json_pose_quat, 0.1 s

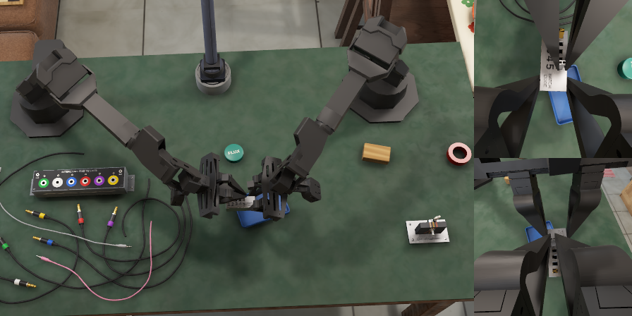R 415 63 142, 5 75 -66, 100 -2 6, 5. L 423 91 113, 4 -46 -88, -100 3 -6, 30. Camera 932 60 1441, -43 0 -90, 4 100 -2
{"right": {"position": [0.415, 0.063, 0.142], "rotation": [0.268, -0.644, -0.646, -0.310], "gripper": 0.005}, "left": {"position": [0.423, 0.091, 0.113], "rotation": [0.150, 0.670, -0.702, 0.188], "gripper": 0.030}}

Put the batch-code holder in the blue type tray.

{"right": {"position": [0.415, 0.063, 0.140], "rotation": [0.268, -0.644, -0.645, -0.312], "gripper": 0.000}, "left": {"gripper": 0.020}}
